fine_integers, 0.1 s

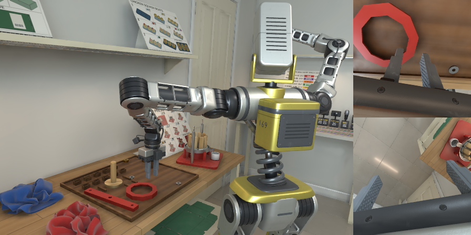R 378 -244 518, 0 0 -100, 0 100 0, 110. L 202 411 75, 0 0 -100, 52 -85 0, 30. Base. Camera -788 583 522, 95 -26 -20, -26 -97 4
37792,-24422,51760,2,31410,3,11000,20201,41133,7506,30185,8531,-16,2983,0,0,0

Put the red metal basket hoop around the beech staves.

37796,-24415,51759,1,31409,4,11000,20189,41135,5893,30186,8537,-19,2983,-7,0,3
